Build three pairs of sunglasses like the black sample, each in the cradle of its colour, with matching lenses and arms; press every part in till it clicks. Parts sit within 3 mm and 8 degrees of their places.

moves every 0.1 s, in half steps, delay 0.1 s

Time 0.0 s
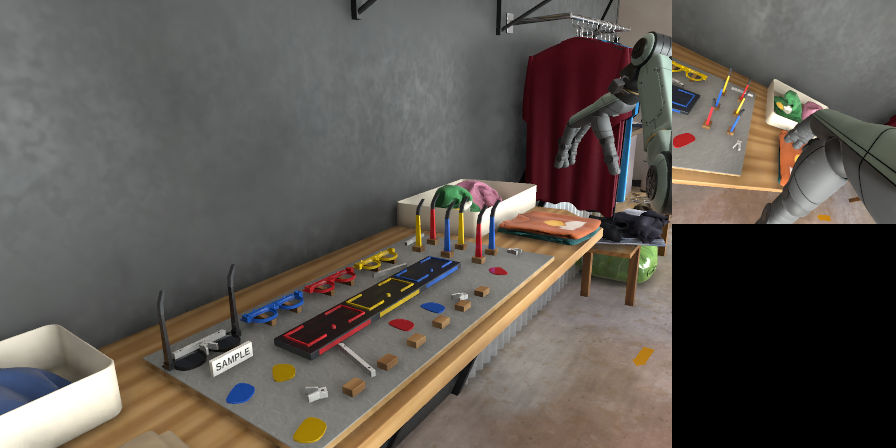C515 R642548532500600500457500590115t519487648i527625649m505626650r484626645e638542442

hold
R489504500500502500500
R475510502500504500500
R451518502500508500500
R429528505500510500500
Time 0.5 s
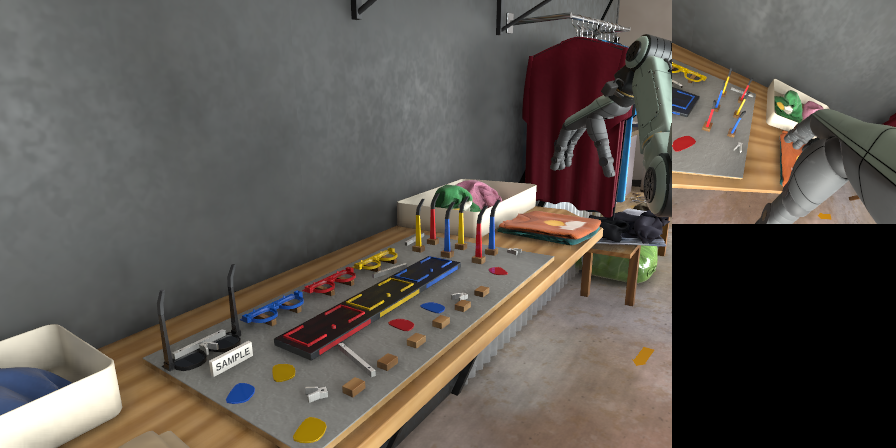C515 R640550532500600500458500591115t519487648i527625649m505626650r484626645e637543441

R428528503500510500500
R445520503502508499500
R470512501
R490504502501502502500
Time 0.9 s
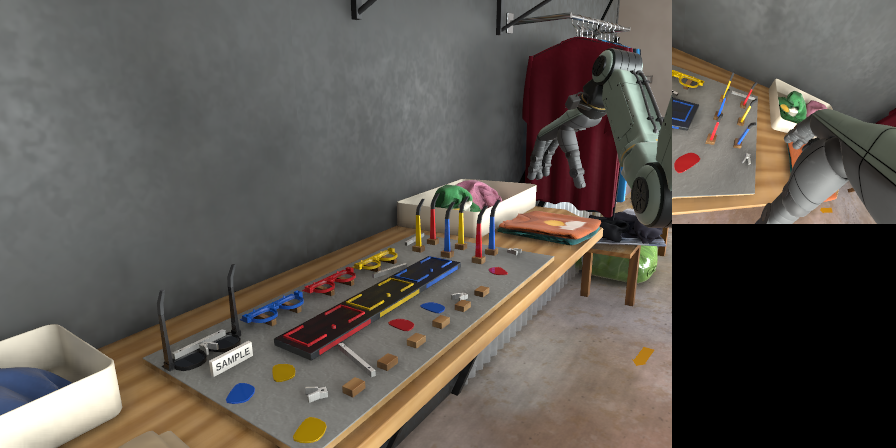C515 R625555533501600500465500594115t519487648i527625649m505626650r484626645e630546437

hold
R500500500
hold
B505500503
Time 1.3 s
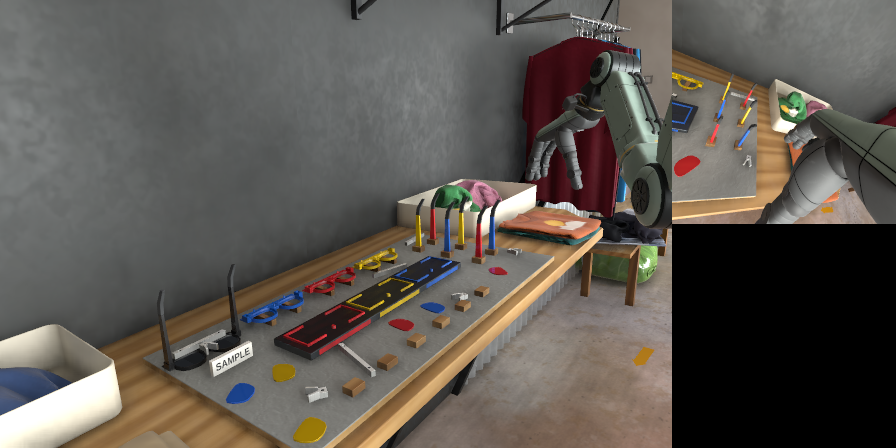C515 R625556534500600500466500594115t519487648i527625649m505626650r484626645e629546436

B515500509
B524500514
B524500514
B514500509
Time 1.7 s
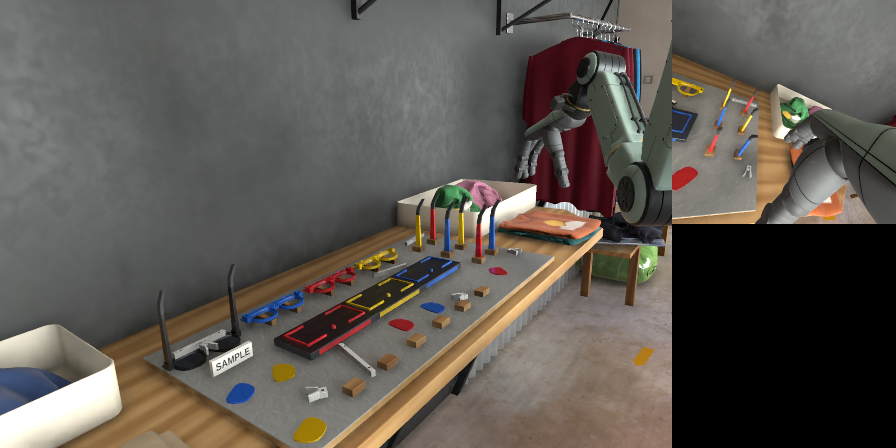C515 R617555539499600500463500593115t519487648i527625649m505626650r484626645e626546441

hold
hold
hold
hold
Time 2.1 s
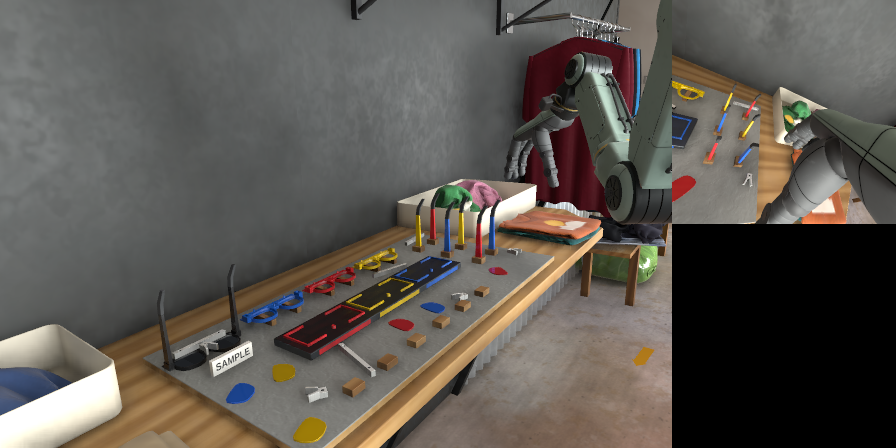C515 R615555541500600500462500593115t519487648i527625649m505626650r484626645e623546444

hold
hold
hold
hold
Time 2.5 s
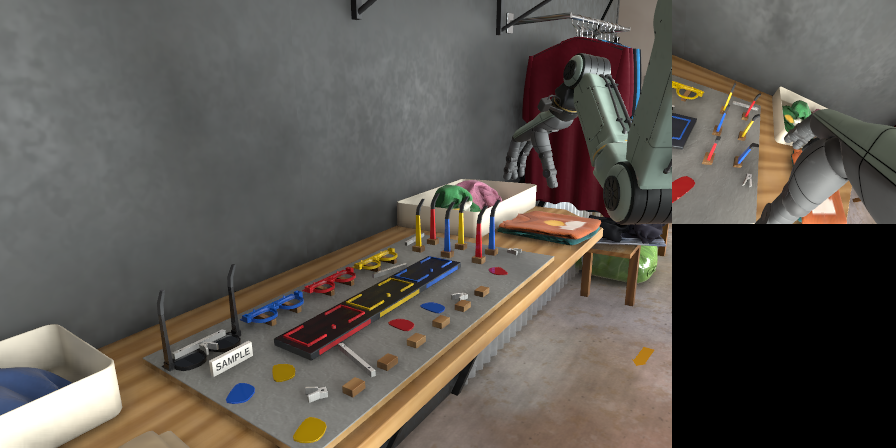C515 R614556542500600500462500593115t519487648i527625649m505626650r484626645e623546444

hold
hold
Ri499500500m500496500
Ri497500500m500472496r500482501
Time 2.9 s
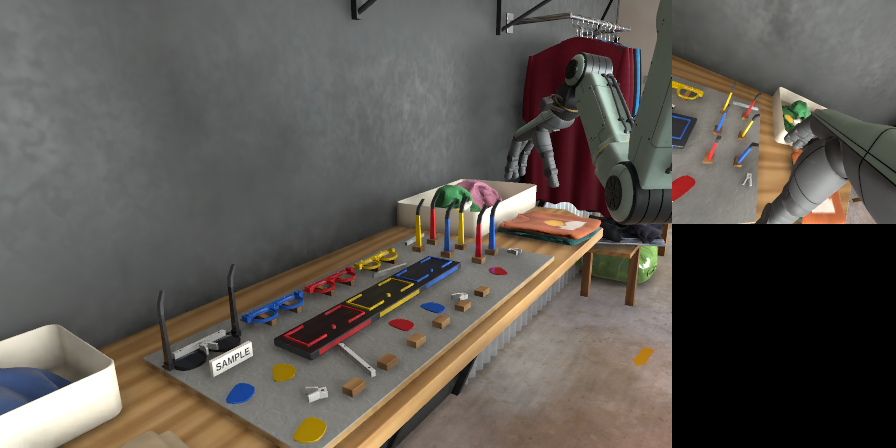C515 R615556541500600500462500593115t519487648i527625649m505626650r484626645e623546444

Ri494500500m501440475r500449490
Ri494500499m502440453r502427457
Rm502463450r503446438
Rm502486471r502478449
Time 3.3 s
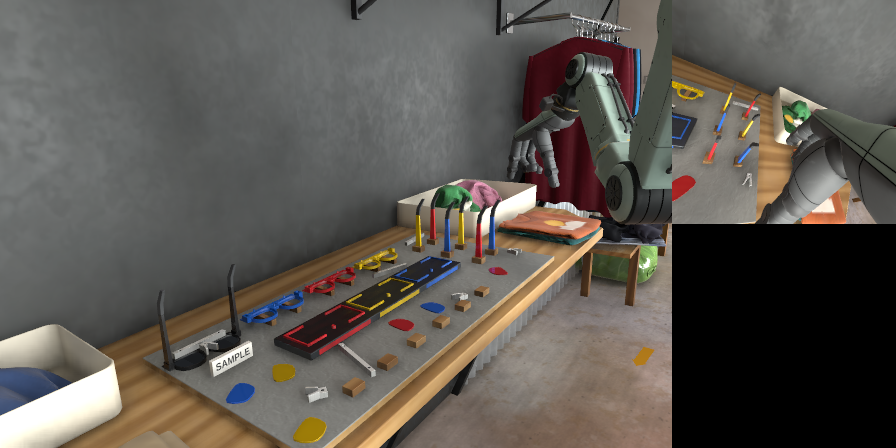C515 R615555541500600500462500593085t519487647i521622649m507560613r485557618e623546444

Rm501496490r501499480
Rm500498494r500500494
Rt500501500i499500500r500500497
R497488497t500504501i499497500
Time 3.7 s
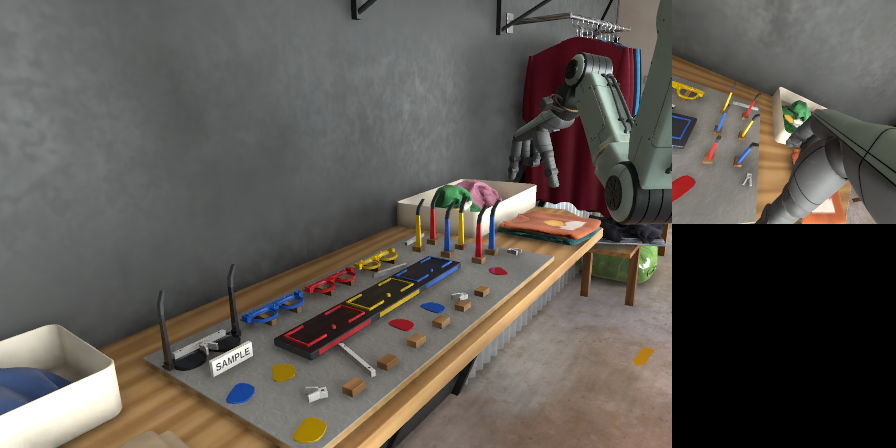C515 R615556541500600500462500593080t520487648i520620650m508553592r486548582e623546444

R490476496500504500500t500507501i500494500
R470480484500510500500t500509501i500491500
R444494469500518500500t500511500i500491499
R424514455500524500500t500511500i500490500
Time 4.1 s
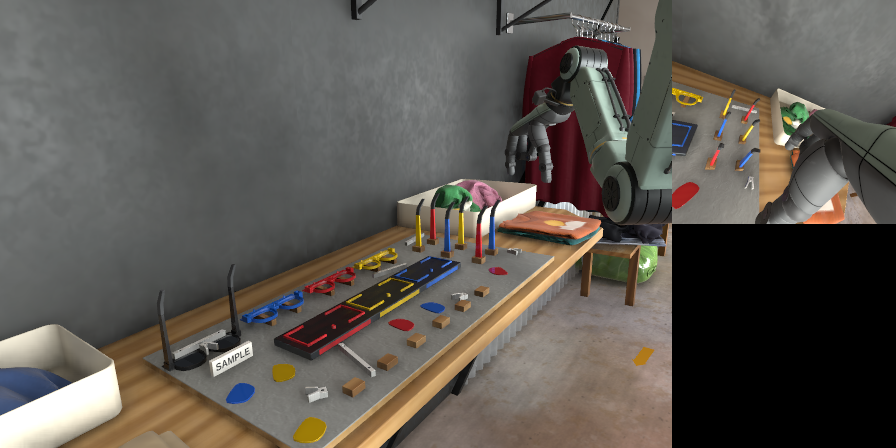C515 R610552539500600500467500595067t520496649i520611650m507552590r486548580e622546444

R411530450500528500500t500511500i500490497
R409540451500530500500t500509499i500490491
R410542454500528500500t500509494i501490486
R411542461500528500500t501511486i502491484
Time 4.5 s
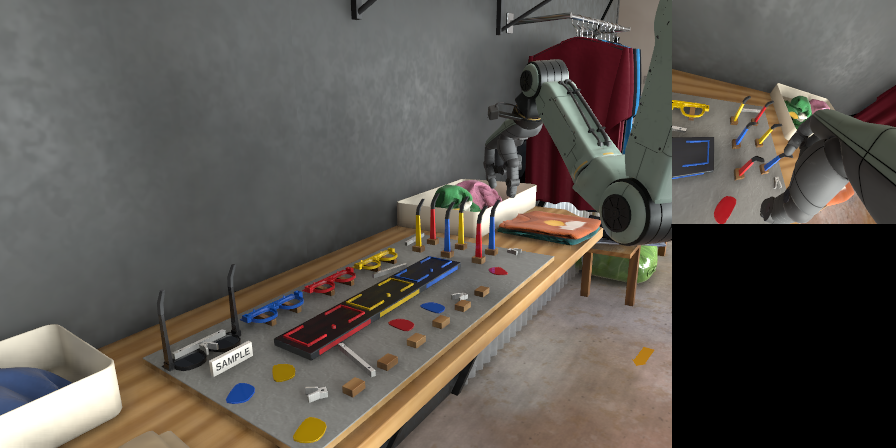C515 R591559528500600500489500599045t520510648i520596644m507552590r486548580e615550431

R407542468500530500500t501510483i502492490
R402542481500532500500t501508486i501497495
R400544493499532503500t501505493i501497499
R399546506499532503500t501504498
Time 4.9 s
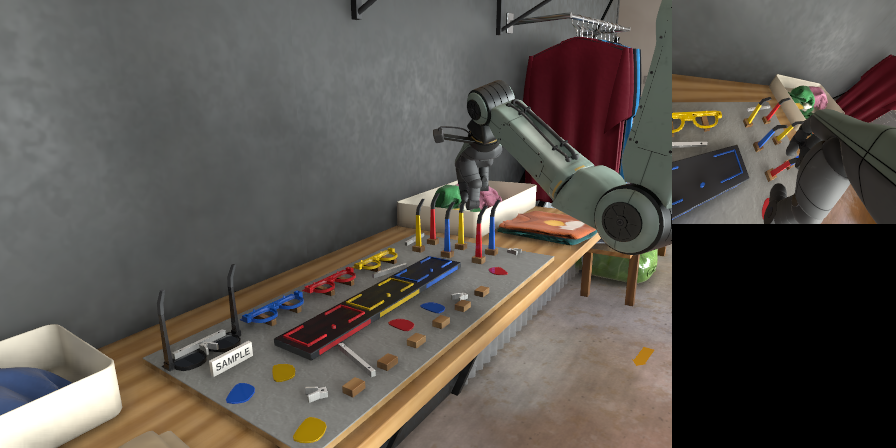C515 R570568522501600500512500599028t521523630i522587630m507552590r486548580e611550425

R400546519500532500500i500498500
R404542530500530500500t500502500
R414536537501526502500t500502500
R423534540501524502500t500502499i500498499m500500499
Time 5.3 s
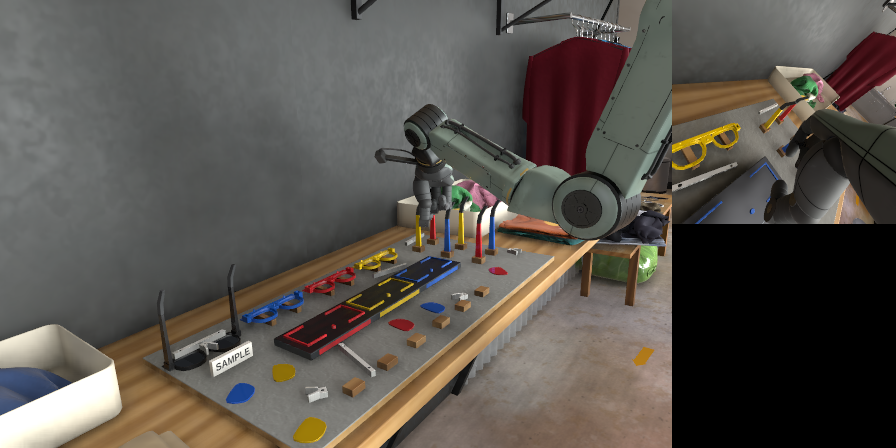C515 R549578527501600500535500594024t522526629i522585630m507552590r486548580e598547434

R431532537501522502500t500501500i500501500
R434528535501522502500i500500501
R440530533501520502500i500500501
R450534527501516502500
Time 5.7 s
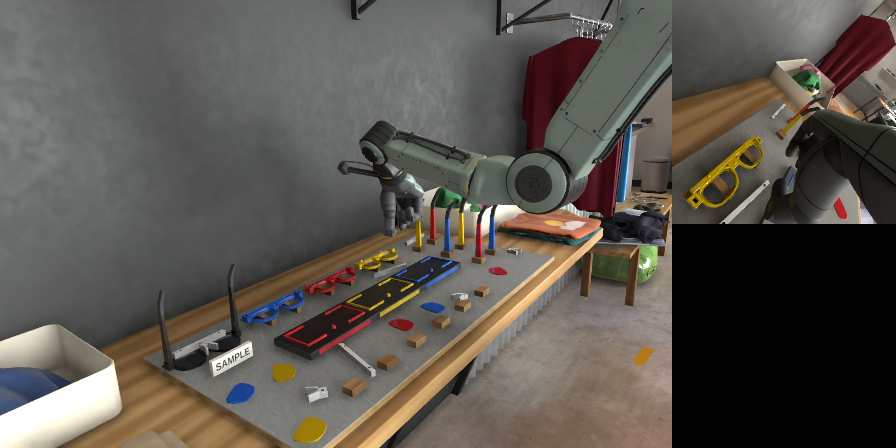C515 R533585535501600500551500586022t522527629i522585631m507552589r486548580e584539445

R457538522501512502500
R465538521500510500500
R479536513500508500500
R491530506
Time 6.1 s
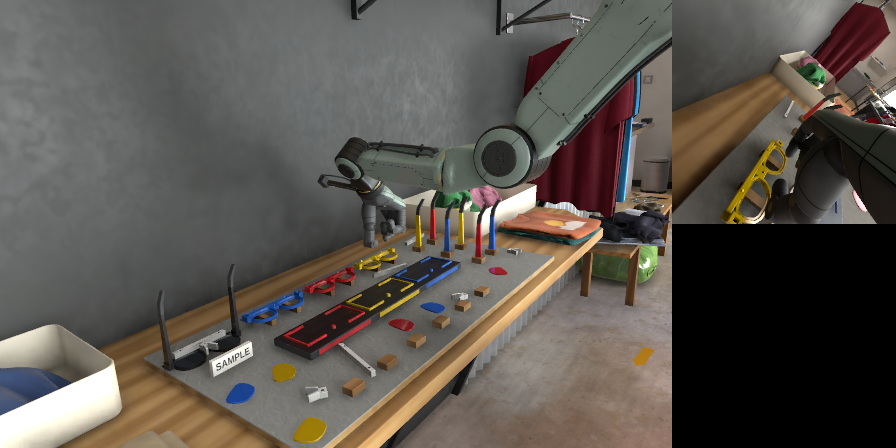C515 R524594540501600500559500581022t522527629i522585631m507552589r486548580e573529453

R498518501
R500504500501500502500
hold
hold
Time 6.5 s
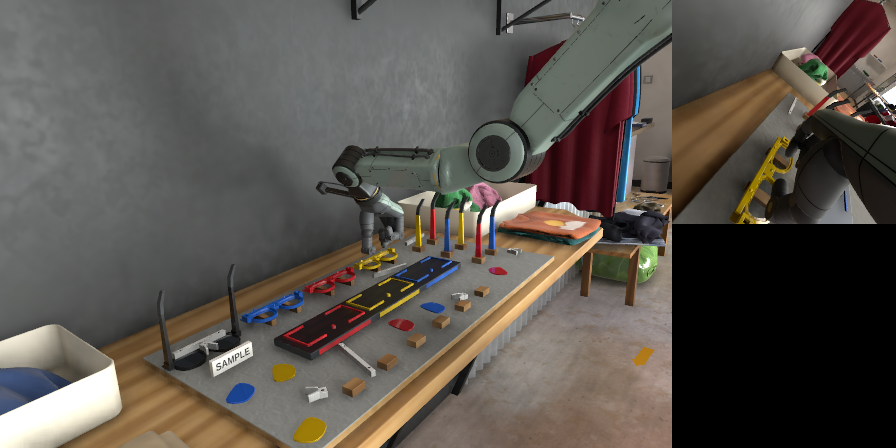C515 R524597540500600500560500580022t522527629i522585631m507552589r486548580e571527455

R497516503
R493530505
R494530502
R498526501
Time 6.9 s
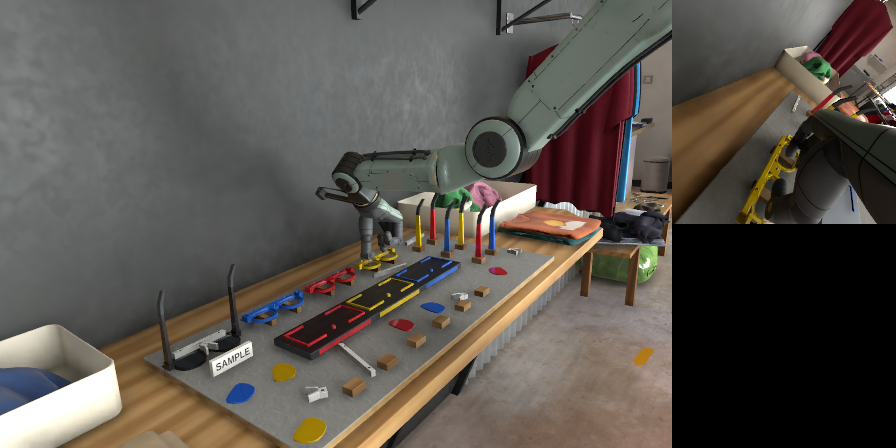C515 R523601541500600500560500580022t522527629i522585631m507552589r486548580e569526456

R500516500
hold
hold
R500504500
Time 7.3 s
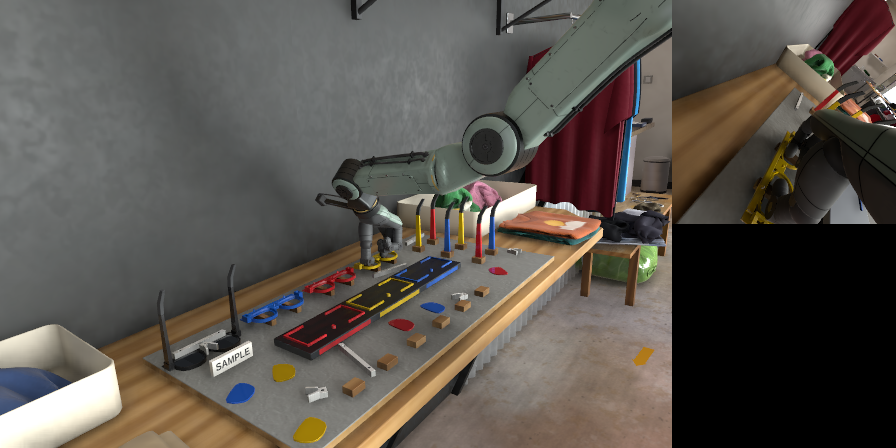C515 R523604541500600500560500580022t522527629i522585631m507552589r486548580e568525457

hold
R500504500i500501500
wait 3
R502502499
R502498499
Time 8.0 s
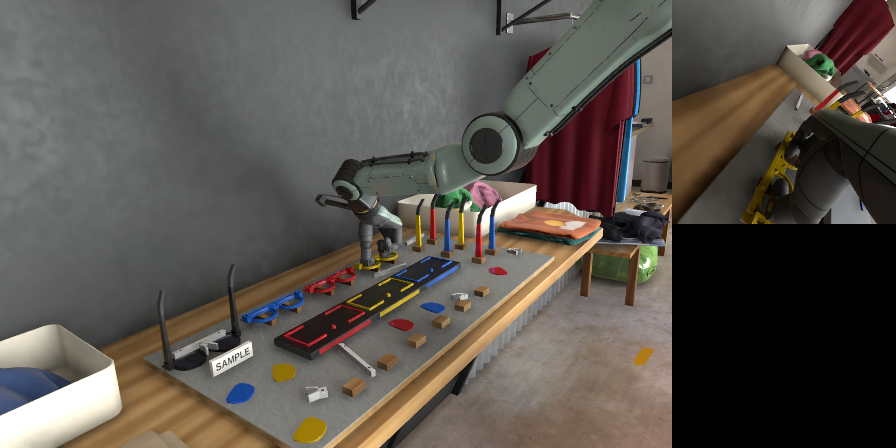C515 R523604541500600500560500580022t522527629i523585630m507552589r486548580e568525457

hold
hold
Rt500502500i500498500
Rt500505500i500495500
hold
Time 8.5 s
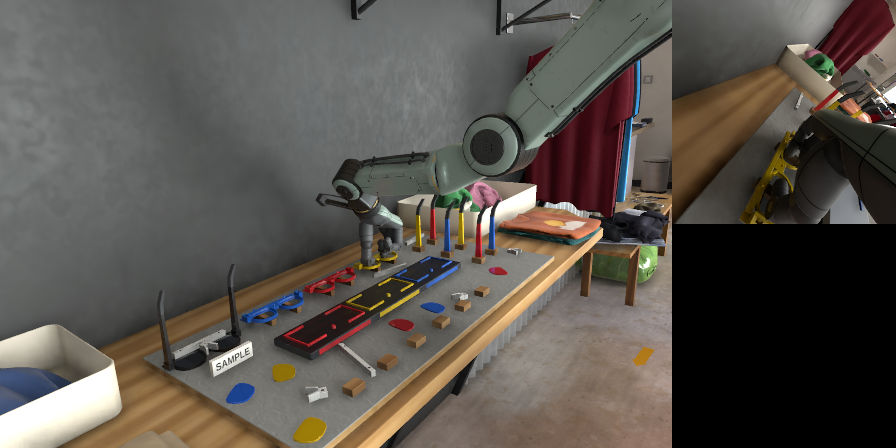C515 R523604541500600500560500580022t522527629i523585630m507552589r486548580e569525457

Ri500495500
Rt500502500i501495500
Ri501495500
Rt500502500i501495500
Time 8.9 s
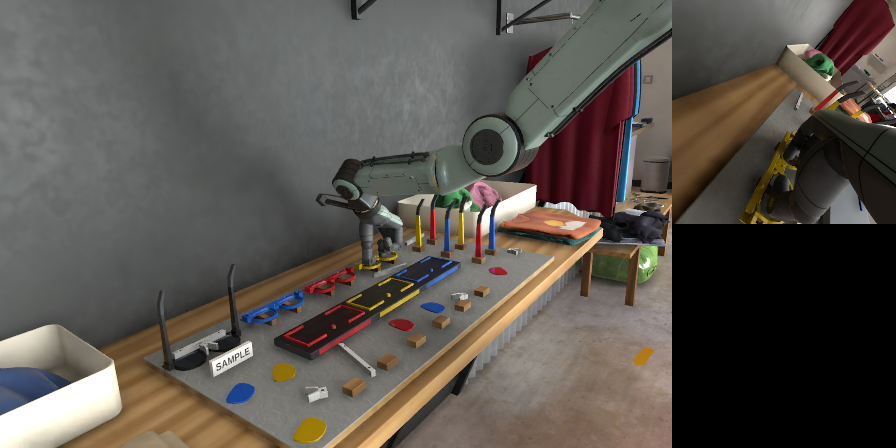C515 R523604541500600500560500580014t522533629i523579631m507552589r486548580e569525457

Rt500503500i500495500
Rt500502500i500498500
Rt500502498i500498498r500500499
Rt501504497i501495497m501500497r500500497
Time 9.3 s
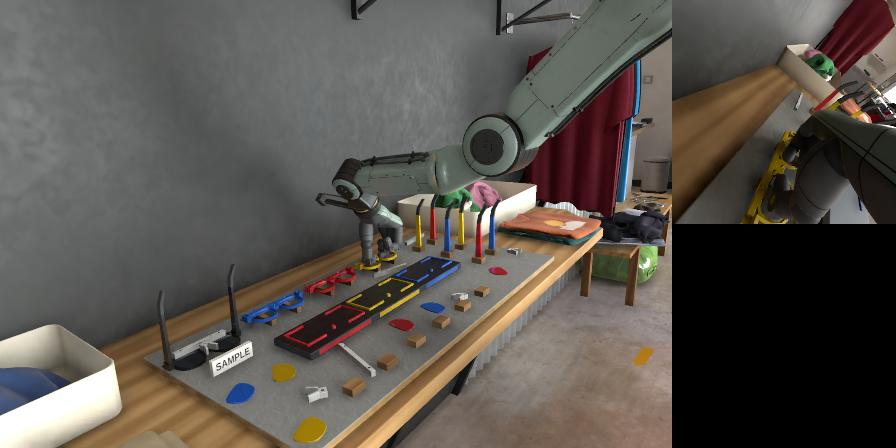C515 R523604541500600500560500580011t522534630i524575631m507552589r486548580e569525457

Rt501507496i501493496m501500496r500500496
R500498500m500500496
R500490500t500507497i502491497m500500496r500500497
R500480500m500500496r500500497
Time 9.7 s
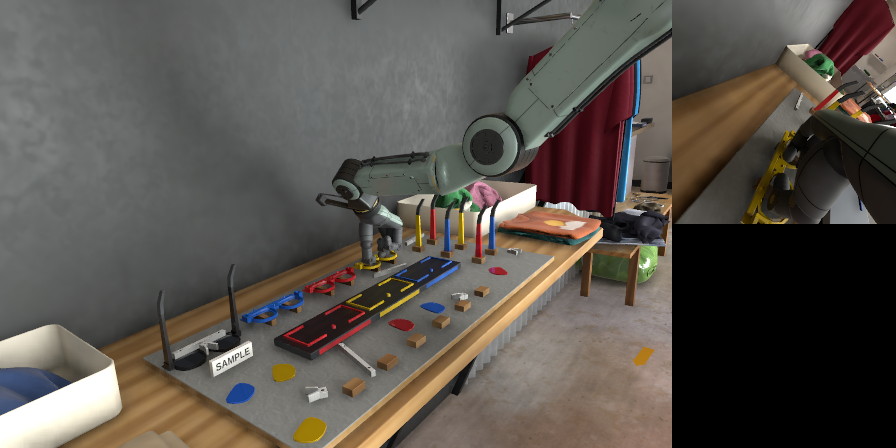C515 R523604541500600500560500580010t523535629i524576631m508552585r486548576e569525457

R500470500m500500496r500500497
R500466500t500506497i501492496m500500496r500501497
R502478499t499504498i500495497m500500496r500501497
Rt499503498m500501497r500501497
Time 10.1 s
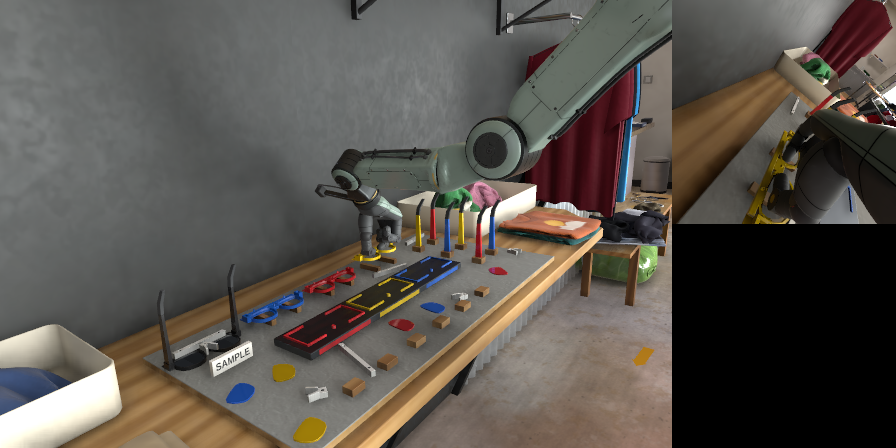C515 R523598541500600500560500580010t523534629i524575631m508552580r486549572e570526456

R500500500m500501499r500501498
Ri501495498r500501499
Rm500500501r500501500
hold
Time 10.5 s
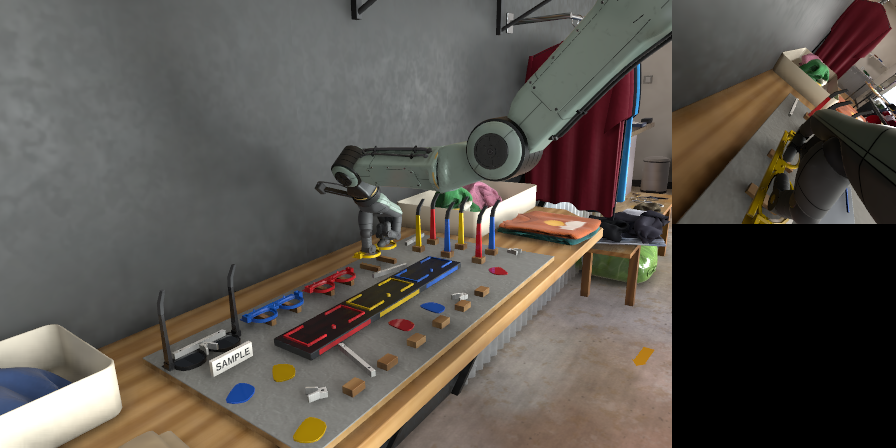C515 R523597541500600500560500580011t522535629i524575631m508553578r486550569e570527456

R501500491
R500500478
R497500456500502500500
R495500429
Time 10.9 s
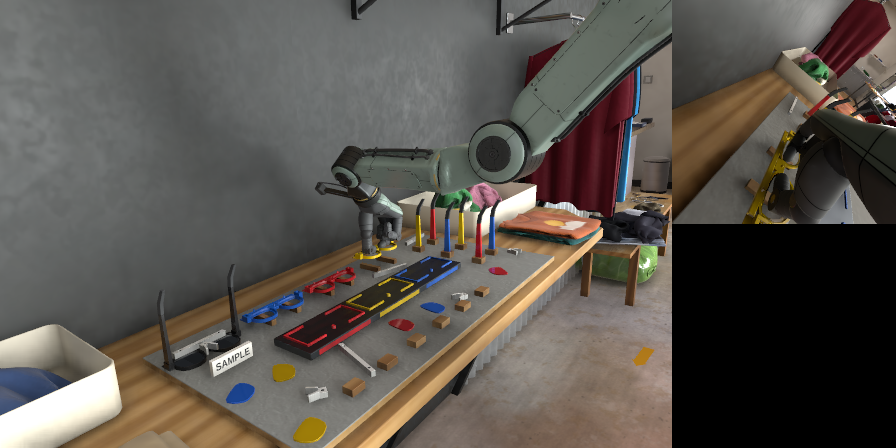C515 R523597539500600500560500580011t522535629i524575631m508553578r486551569e571528454

R495502407500502500500
R493504393500502500500t500504498i501494497m500500499
R492504385i501493497r500501499
R493504382497504499500t500505497i501492496m500501498
